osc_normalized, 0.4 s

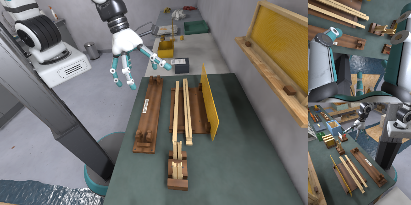R 224 -422 1183, 0 -29 -96, -100 -5 2, 136, tips 0 -76 147, 113 -37 129, 45 62 147, -45 62 147, -113 -37 129. Base. Camera 4 -782 1445, 42 58 -69, 72 -68 -13

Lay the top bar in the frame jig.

[0.186, -0.038, -0.090, -0.009, 0.034, 0.456, -0.37, 0.000, 0.051, 0.001, 0.000, 0.000, 0.000, -0.047, -0.070, 0.000, 0.047, -0.070, 0.000, 0.000, 0.000, 0.000, 0.000, 0.000, 0.000]
